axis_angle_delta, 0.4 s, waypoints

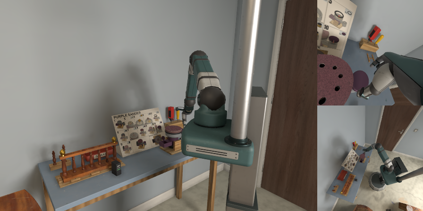R 318 -571 175, 5 2 -100, 32 -95 0, 53, tips 15 0 124, 15 93 125, 6 43 74. Base. Camera -46 893 684, 35 -91 -23, -93 -37 0

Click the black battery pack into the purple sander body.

position: 0.0 0.0 0.3; rotation: 0.85 -0.24 0.47 0.2; gripper: 5.3; thumb: 0.0 -0.1 0.0; index: 0.0 0.0 0.0; middle: 0.0 0.0 -0.1
